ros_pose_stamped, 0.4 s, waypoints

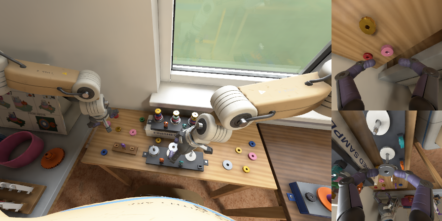R 305 8 82, 11 39 -91, -96 27 0, 32, tips 0 -25 131, 0 23 131. L 421 350 33, 29 28 -91, -70 71 0, 48, tips 0 33 130, 0 -32 131. Base. Camera 99 10 584, 61 8 -79, 12 -99 0
right_pose: {position: {x: 0.3048, y: 0.0083, z: 0.0820}, orientation: {x: -0.591, y: 0.780, z: 0.126, w: 0.166}}
right_gripper: {position: 0.0320}
right_thumb: {thumb_x: 0.0000, thumb_y: -0.0251, thumb_z: 0.1307}
right_index: {index_x: 0.0000, index_y: 0.0235, index_z: 0.1305}
left_pose: {position: {x: 0.4214, y: 0.3503, z: 0.0327}, orientation: {x: -0.370, y: 0.906, z: 0.078, w: 0.191}}
left_gripper: {position: 0.0484}
left_thumb: {thumb_x: 0.0000, thumb_y: 0.0330, thumb_z: 0.1301}
left_index: {index_x: 0.0000, index_y: -0.0320, index_z: 0.1308}
base: {forward: 0.0000, left: 0.0000, turn_left: 0.000}

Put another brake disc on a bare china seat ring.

right_pose: {position: {x: 0.3037, y: 0.0092, z: 0.0757}, orientation: {x: -0.591, y: 0.779, z: 0.126, w: 0.166}}
right_gripper: {position: 0.0173}
right_thumb: {thumb_x: 0.0000, thumb_y: -0.0047, thumb_z: 0.1191}
right_index: {index_x: 0.0000, index_y: -0.0057, index_z: 0.1127}
left_pose: {position: {x: 0.4214, y: 0.3502, z: 0.0238}, orientation: {x: -0.370, y: 0.906, z: 0.078, w: 0.191}}
left_gripper: {position: 0.0336}
left_thumb: {thumb_x: 0.0000, thumb_y: 0.0240, thumb_z: 0.1281}
left_index: {index_x: 0.0000, index_y: -0.0190, index_z: 0.1258}
base: {forward: 0.0002, left: 0.0001, turn_left: 0.000}
